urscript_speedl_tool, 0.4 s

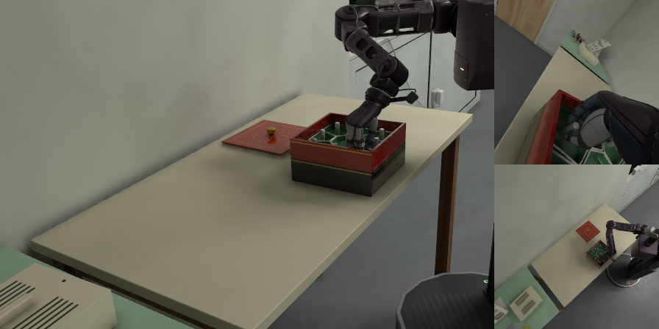R 243 565 1359, -7 100 -3, -83 -8 -56, 11, tips 13 26 105, 21 49 105, 5 51 106, -8 34 50, -18 34 46. Base. Camera 673, -3 40 92, 100 8 0

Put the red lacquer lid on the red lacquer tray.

speedl(in_tool([0.000, 0.000, -0.003, 0.00, 0.00, 0.00]), a=5)
rq_move(193)
set_thumb([0.000, 0.000, 0.000])
set_index([-0.001, 0.007, 0.000])
set_middle([0.000, 0.004, 0.000])
set_ring([0.000, -0.003, 0.007])
set_little([-0.001, -0.003, 0.009])
set_base([0.000, 0.000, 0.000])
